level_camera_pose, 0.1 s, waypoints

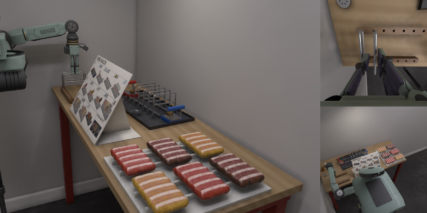R -475 385 1632, 0 100 0, 47 0 -88, 20. Base. Camera 505, 2 34 94, 100 -5 0
R381596658500600500547500412020 B500500500

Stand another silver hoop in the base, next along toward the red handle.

R381599658 B501500500
